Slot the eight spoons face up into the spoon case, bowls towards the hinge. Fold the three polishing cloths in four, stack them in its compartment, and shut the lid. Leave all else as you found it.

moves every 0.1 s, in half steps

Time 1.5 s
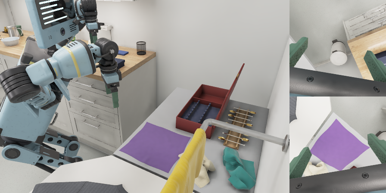C531 R463621445499600500463500593110e400580404 L426596556501600499463501593110e391574616

hold
R500500500500498500500
R502498499500494500500
R502498499500486500500
R502496499500480500500
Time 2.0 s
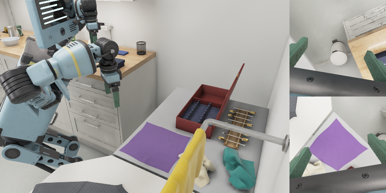C531 R463621445499600500458500591110e400581404 L426596556501600499463501593110e391574616

R504496498500474500500
R504494498500470500500
R504494498500468500500
R505494497500466500500
R505494497500466500500
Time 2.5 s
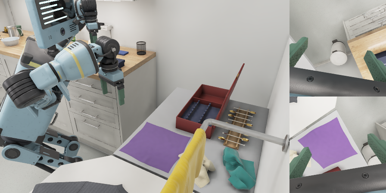C531 R465619444499600500431499573110e403584402 L426596556501600500463501593110e391574616

R504492498500466500500
R504494498500466500500e503500501
R504494498499466498500e495488507
R503492496499468498500
R504492498500468500500
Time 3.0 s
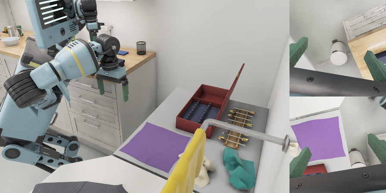C531 R465617443500600500412500547110e404584403 L426596556501600499463501593110e391574616

R505494497500466500500e504496503
R505494497500466500500e493484508
R504492498500466500500
R504494498500466500500
R505496497500468500500e501498502
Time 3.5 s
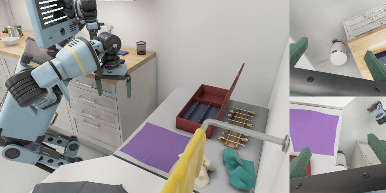C531 R467615443500600500401500516110e405584403 L426596556501600500463501593110e391574616

R505496497500468500500e495486507
R504494498499466498500
R503494496499466498500e503502501
R504496496498466501500e502498504
R504496498498466501500e497488508
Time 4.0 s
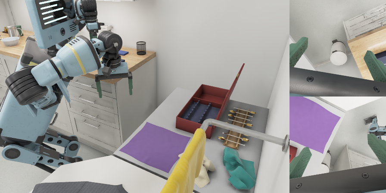C531 R468614442500600500401500483110e405582404 L426596556501600500463501593110e391574616

R504494498500468500500
R504494498500468500500e504502500
R505496497500466500500e504498503
R505496497500466500500e496490506
R504496498500466500500
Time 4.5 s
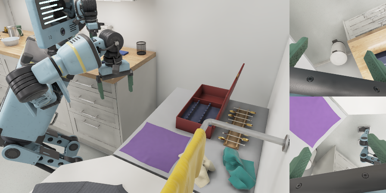C531 R469612441500600500412500452110e405580405 L426596556501600500463501593110e391574616

R504496498500466500500e504502500
R504496496500466500500e502498504
R504494496500468500500e496490506
R504494498500468500500
R504496498500466500500e504500500
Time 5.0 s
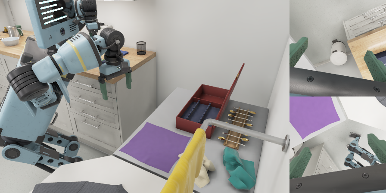C531 R470611441500600500430500429110e405580406 L426596556501600499463501593110e391574616

R504498498500468500500e500496504
R504496498499474498500e496488509
R502496499499480498500
R502496499500486500500
hold
